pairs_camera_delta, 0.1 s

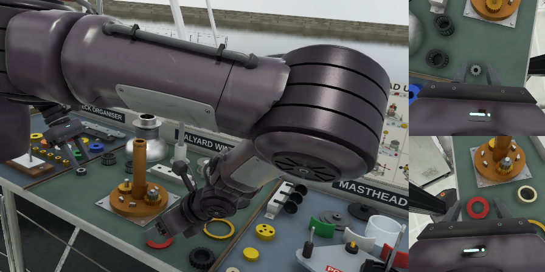R -99 204 722, -62 46 64, 60 -25 76, 75. L -373 73 969, 44 89 13, -37 31 -87, 41. Base. Camera 501, 8 -93 -37

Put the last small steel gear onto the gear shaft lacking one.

R: position x=+0 y=+0 z=+0 rotation rx=+0.1 ry=+0.0 rz=+0.0 | L: position x=-1 y=+5 z=+3 rotation rx=+0.1 ry=+0.3 rz=-0.1 | base forward=+0 left=+0 turn_left=+0.0
